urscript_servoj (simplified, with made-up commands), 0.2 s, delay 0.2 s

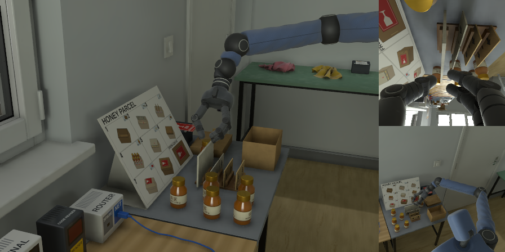R joints 80 34 -89 89 -50 20 -37, 835 34 156, -6 70 -71, -100 -7 1, 18, tips 0 -21 177, 15 20 178, -15 20 178. Torso joints 726. Base. Camera 349 1289 661, 38 -86 -33, -91 -41 2
servoj([1.3892, 0.6020, -1.5481, 1.5491, -0.8797, 0.3558, -0.6381])
rq_move(225)
set_thumb([0.000, -0.021, 0.177])
set_index([0.015, 0.020, 0.178])
set_middle([-0.015, 0.020, 0.178])
set_torso([0.726])
set_base([0.000, 0.000, 0.0000])

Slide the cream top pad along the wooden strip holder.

servoj([1.3880, 0.5931, -1.5508, 1.5455, -0.8790, 0.3471, -0.6387])
rq_move(224)
set_index([0.015, 0.020, 0.179])
set_middle([-0.015, 0.020, 0.179])
set_base([0.000, 0.000, 0.0002])
